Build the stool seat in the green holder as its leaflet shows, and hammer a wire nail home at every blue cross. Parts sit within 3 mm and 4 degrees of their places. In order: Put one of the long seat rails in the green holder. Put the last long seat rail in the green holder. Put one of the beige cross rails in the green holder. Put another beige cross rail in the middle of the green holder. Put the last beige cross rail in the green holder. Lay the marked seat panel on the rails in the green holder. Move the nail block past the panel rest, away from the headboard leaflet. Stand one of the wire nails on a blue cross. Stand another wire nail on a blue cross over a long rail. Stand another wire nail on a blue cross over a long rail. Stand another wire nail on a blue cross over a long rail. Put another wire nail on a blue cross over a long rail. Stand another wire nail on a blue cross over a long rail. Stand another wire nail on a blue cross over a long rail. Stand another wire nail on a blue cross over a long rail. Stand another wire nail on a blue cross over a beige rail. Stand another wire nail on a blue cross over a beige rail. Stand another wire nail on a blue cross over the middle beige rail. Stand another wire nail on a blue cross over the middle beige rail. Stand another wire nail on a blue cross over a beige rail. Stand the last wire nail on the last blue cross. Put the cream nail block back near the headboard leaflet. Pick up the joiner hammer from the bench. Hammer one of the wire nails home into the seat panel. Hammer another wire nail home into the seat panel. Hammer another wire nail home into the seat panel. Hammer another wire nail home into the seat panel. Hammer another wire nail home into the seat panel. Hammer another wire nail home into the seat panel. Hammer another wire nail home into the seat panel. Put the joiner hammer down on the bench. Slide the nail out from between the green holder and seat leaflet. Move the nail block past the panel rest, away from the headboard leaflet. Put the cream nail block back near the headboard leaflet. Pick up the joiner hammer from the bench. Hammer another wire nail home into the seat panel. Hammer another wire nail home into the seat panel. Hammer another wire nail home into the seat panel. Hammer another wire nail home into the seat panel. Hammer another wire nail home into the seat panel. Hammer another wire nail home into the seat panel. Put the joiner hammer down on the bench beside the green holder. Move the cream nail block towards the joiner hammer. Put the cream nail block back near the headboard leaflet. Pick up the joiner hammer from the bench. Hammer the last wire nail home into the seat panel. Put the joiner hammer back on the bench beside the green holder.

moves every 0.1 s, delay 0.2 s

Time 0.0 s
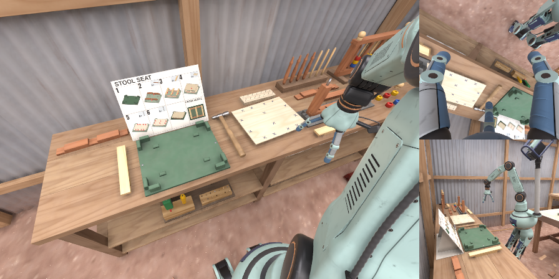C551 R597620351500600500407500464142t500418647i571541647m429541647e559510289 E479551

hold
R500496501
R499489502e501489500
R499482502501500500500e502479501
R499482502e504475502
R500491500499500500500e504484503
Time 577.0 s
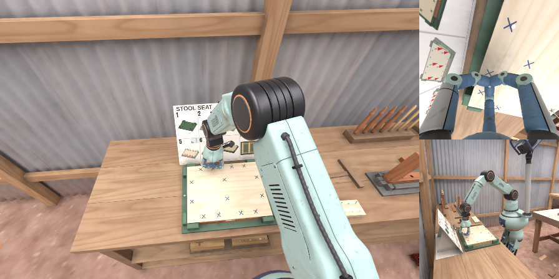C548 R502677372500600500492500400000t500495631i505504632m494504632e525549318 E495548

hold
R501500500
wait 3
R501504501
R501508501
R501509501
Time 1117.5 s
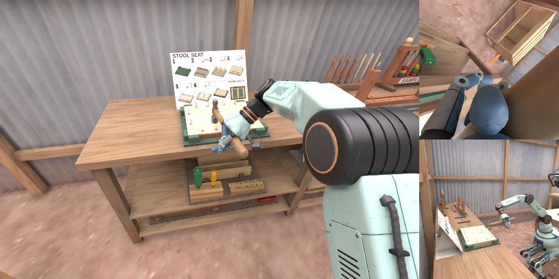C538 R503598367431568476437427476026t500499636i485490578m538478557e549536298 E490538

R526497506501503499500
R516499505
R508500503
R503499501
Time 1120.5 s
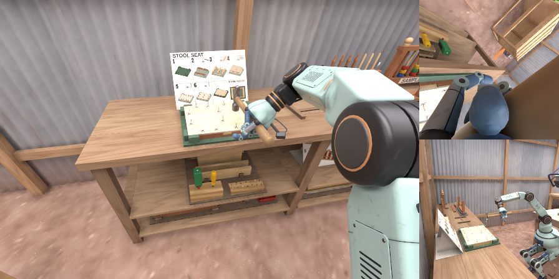C538 R518584371429570488435429471027t500499636i484489579m538478557e555531295 E490538

R495433495514499498500
R497484494501499500500
R506573505484501502500
R505546509490501501500
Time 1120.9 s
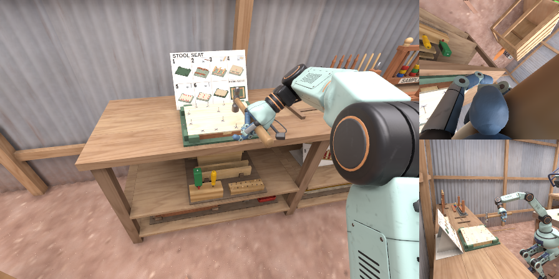C538 R518585371430570487435429472027t500499636i484489578m538478557e555531295 E490538

R499464500507500499500
hold
R500497501498500500500
R502514503496500500500
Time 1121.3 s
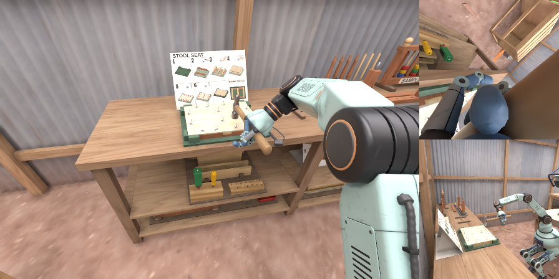C538 R519593372429569484435428476027t500499636i484489578m538478558e556535298 E490538

R501510501
R500503499501500500500
hold
hold
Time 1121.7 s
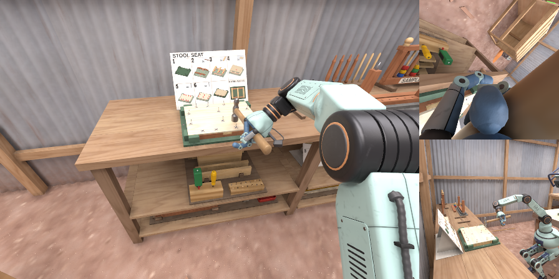C538 R519598372429567480436426480027t500499636i484489578m538478558e556537300 E490538

hold
hold
R501499500
R501499500503500499500
hold
R500498500503500500500
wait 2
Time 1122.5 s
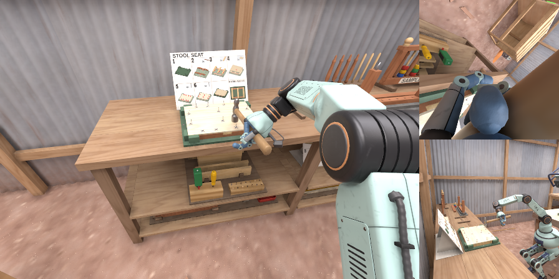C538 R519598372429568480435426480027t500499636i484489578m538478558e556537299 E490538

R497463498512500498500
R495444496517500497500
R501513498503500499500
R507593506485501502500
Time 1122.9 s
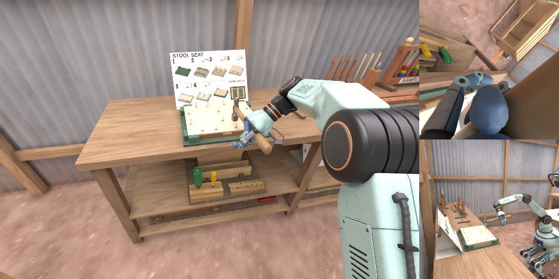C538 R519593371429568484435427476027t500499636i485489578m538478557e555534295 E490538

R503536506494501501500
R496425496516499498500
R496461494504499499500
R505569503484501501500i530524442
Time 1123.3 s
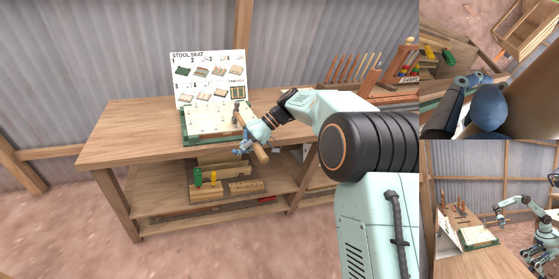C538 R519603372429569484435428476027t500499636i485489578m538478557e555536297 E490538

R504553506488501502500
R496436498513499499500
R494444492508499499500
R503551501488501501500
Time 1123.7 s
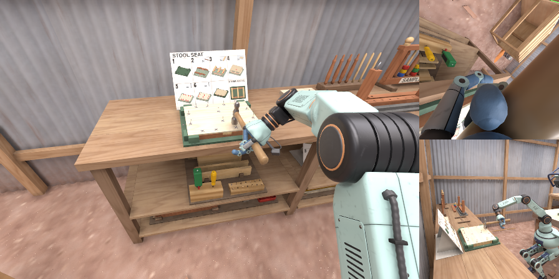C538 R520604372429568484435427477027t500499636i485489578m538478558e555537298 E490538

R505567507486501502500
R498461500508499500500
R495432491511499498500
R502526499494500500500
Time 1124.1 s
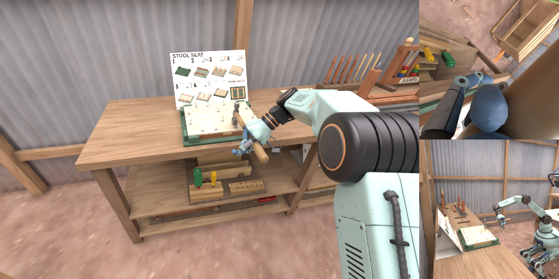C538 R519605372429568483436427478027t500499636i485490578m538478558e556538298 E490538

R506575507485501502500
R500486502503500500500
R495425491513499497500
R499502497498500500500
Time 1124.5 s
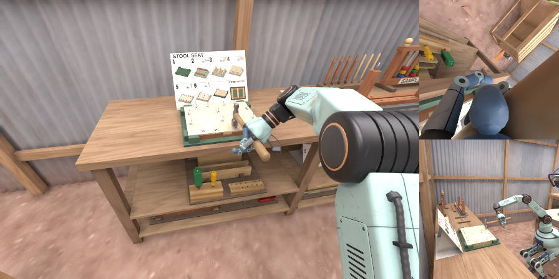C538 R519605372428567482436426479027t500499636i484490578m538478558e556538299 E490538

R506584507483501502500
R503536507492500501500
R498453498508500498500
R496461497
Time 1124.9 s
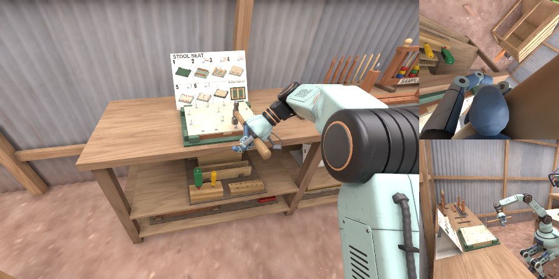C538 R519606372429568481436426479027t500499636i484490577m538478558e556539301 E490538

R501497502498500500500
R502513503496500501500
R501509500
R500503499501500500500
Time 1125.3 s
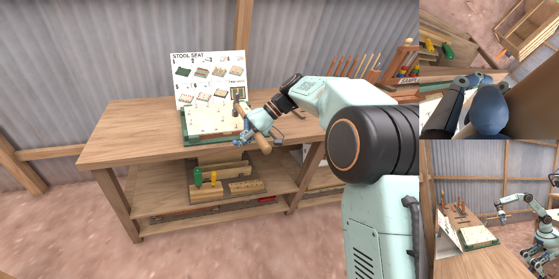C538 R519596373430570485434429475027t500499636i484489578m538478557e555535297 E490538

hold
hold
hold
hold
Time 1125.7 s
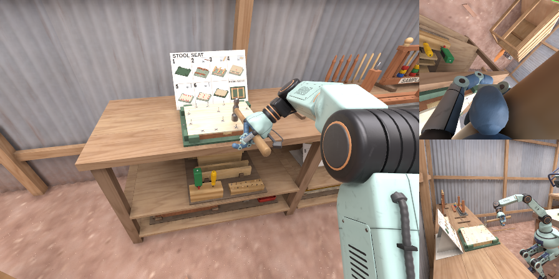C538 R519599372429568483435427478027t500499636i484489578m538478557e556536299 E490538

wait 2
R499465504514500498500m442529462
R498447506520500497500
R501515496498500499500
R504587492475501502500
R501523502495501501500
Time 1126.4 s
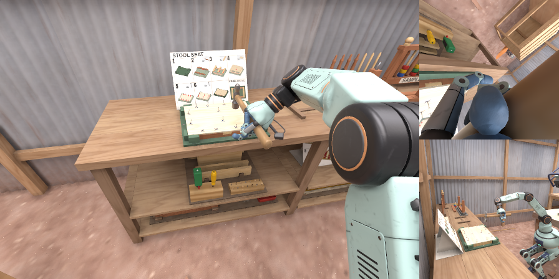C538 R519587374430571492434432468027t500499636i484489578m538478557e555531293 E490538

R498430506523499497500
R498484498501499500500
R503571493476501503500
R501521502493501501500
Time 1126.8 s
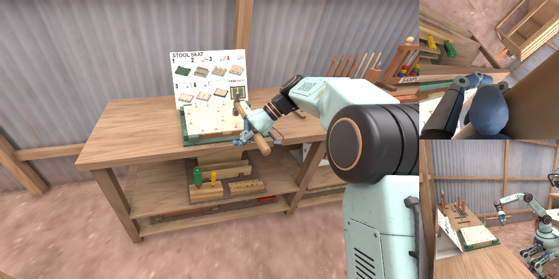C538 R519591374431571492434432469027t500499636i484489578m538478557e555531294 E490538

R497428506522499497500
R498484497501499500500
R504571493476501503500
R502523503493501501500m442528462
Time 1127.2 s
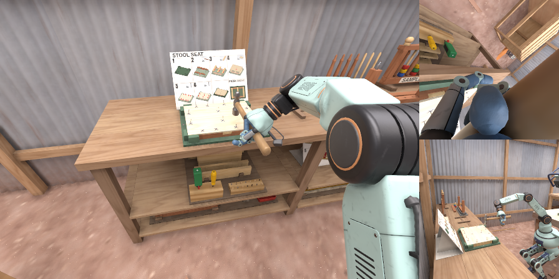C538 R519596373430571489434430473027t500499636i484489578m538478557e555531293 E490538

R497429506522499497500
R497483497502499500500
R504571493477501503500
R502522503493501501500
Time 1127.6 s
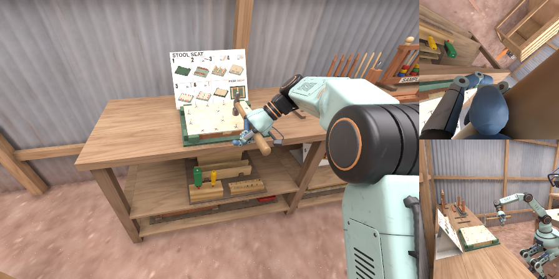C538 R519591374431572492434432469027t500499636i484489578m538478557e555531294 E490538

R497429506522499497500
R497483497502499500500
R504575493475501503500
R503546502485501502500
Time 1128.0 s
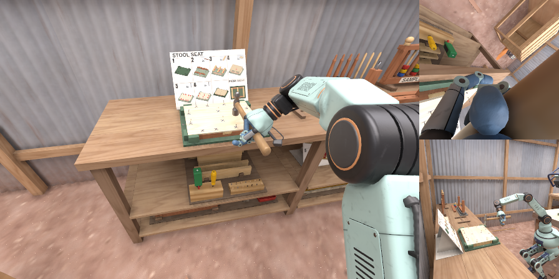C538 R519591374431572492434432469027t500499636i485489578m538478557e555531294 E490538

R500463505511500498500
R497463502
R500495502499500500500
R501513501496500501500
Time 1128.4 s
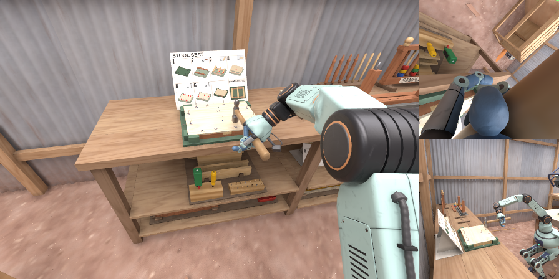C538 R519599374430570487434430474027t500499636i485489578m538478557e555535298 E490538

R501508499498500501500
R501502498499500500500
hold
hold
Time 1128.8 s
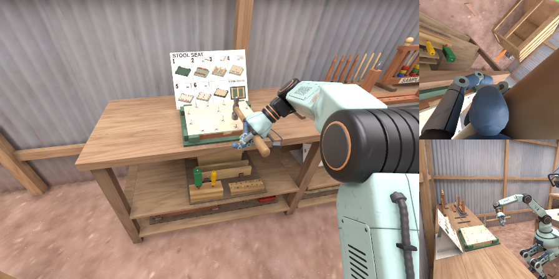C538 R519600373430569484434428477026t500499636i485489578m538478557e556537299 E490538

hold
R500499500503500500500
hold
hold
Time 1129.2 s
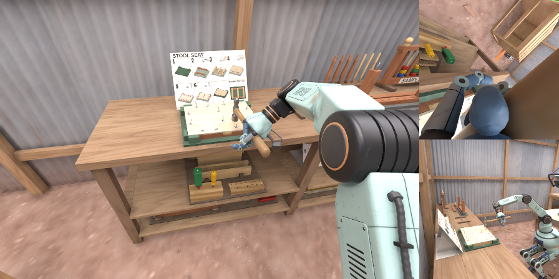C538 R519600373430569483434428478026t500499636i485489578m538478557e556537300 E490538

R501498501
hold
hold
R497461495509500499500
R495440492512499499500
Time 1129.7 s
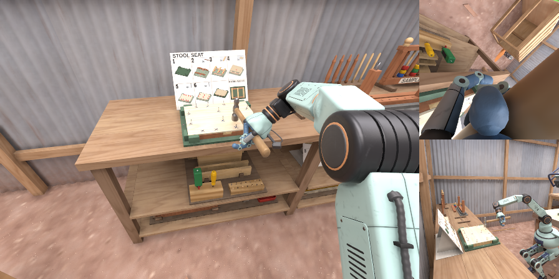C538 R519600373429569483435428478026t500499636i485489578m538478557e556537300 E490538

R501509495499500500500
R507593504482501502500
R503536505494500501500i531523442
R495424497516499498500
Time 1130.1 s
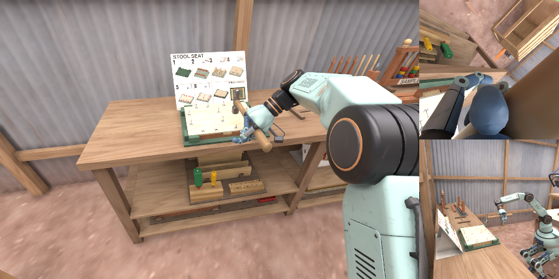C538 R519599372429569483435427478026t500499636i485489578m538478557e555533297 E490538

R495463495504500499500
R505569502485501501500
R504553506488501502500
R496438498512499499500
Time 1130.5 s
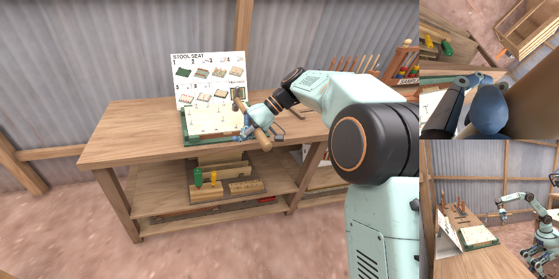C537 R519590373430570488434430472026t500499636i484490578m538478558e555532296 E490538

R495445492507499499500
R504551500488500501500
R505567507i530523442
R497462500507499500500
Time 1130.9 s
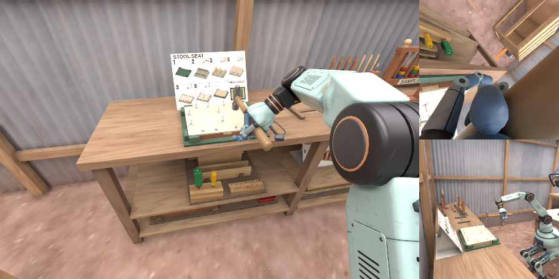C537 R519593373430570487434429474026t500499636i484490578m538478558e555532296 E490538

R495433491511499498500
R502524498494500500500
R506575506484501502500
R499488503502500500500
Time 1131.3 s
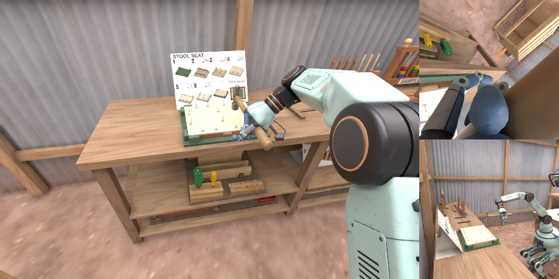C537 R519591372430570487435429473026t500499636i485490578m538478557e555532296 E490538

R495425493514500497500i530524443
R500501497498500500500
R507579504483501502500
R501511504497500501500
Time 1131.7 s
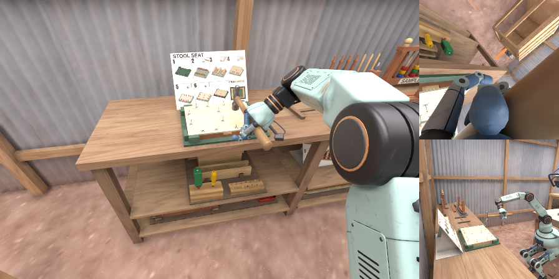C538 R518589373430570489434430472026t500499636i485490578m538478557e555532295 E490538

R495421495515499498500
R497481496501500500500
R506579504483501501500
R504553507489501501500
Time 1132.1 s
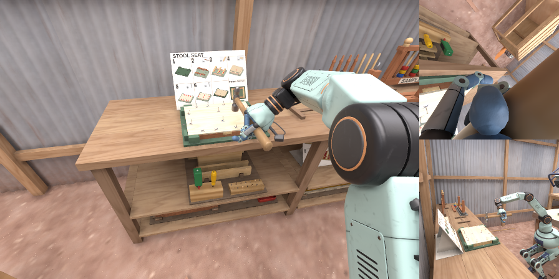C538 R518588372430570489435430471026t500499636i485490578m538478557e555532296 E490538

R498460501508500499500
R495456497503499500500
R500490501499499500500
R502512502496500501500
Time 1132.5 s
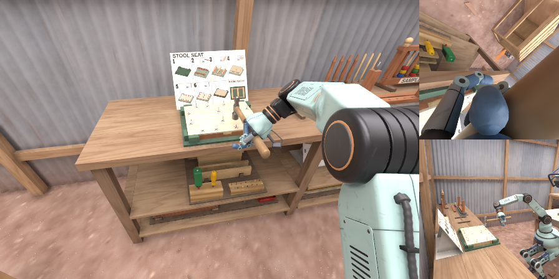C538 R519596373429569486435429475026t500499636i485489578m538478557e556536298 E490538

R501510501
R501504500500500500500
hold
hold
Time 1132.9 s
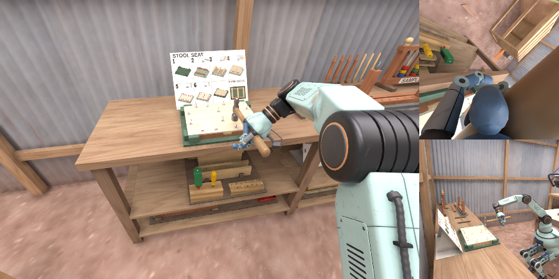C538 R519600373429568482435427479026t500499636i485489578m538478557e556538300 E490538

hold
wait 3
R497459495510500499500i530524442
R495436491515499498500
R501506494501500499500
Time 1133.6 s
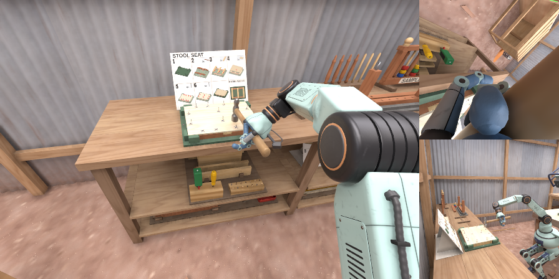C538 R519600373429568481435426480026t500499636i485489578m538478557e556538300 E490538

R507591504483501501500
R503536506494500501500
R494424497517499499500
R495460493506499499500
